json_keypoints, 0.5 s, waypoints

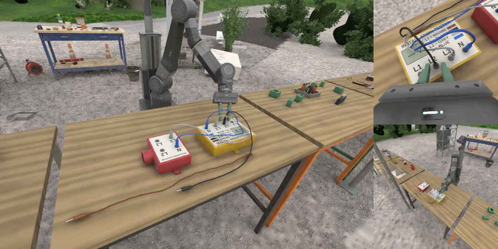R 567 146 82, 56 -24 -79, -40 -92 0, 28. Base. Camera 1113 -337 506, -74 38 -56, 42 90 6
{"arm": {"points": [499.5, 175.5, 176.7, 576.6, 168.2, 82.0, 557.4, 124.1, 81.9]}, "base": [0.0, 0.0, 0.000]}

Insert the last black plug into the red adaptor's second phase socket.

{"arm": {"points": [453.3, 195.4, 266.9, 525.0, 183.6, 168.5, 510.1, 138.3, 174.8]}, "base": [0.1, 0.1, 0.000]}
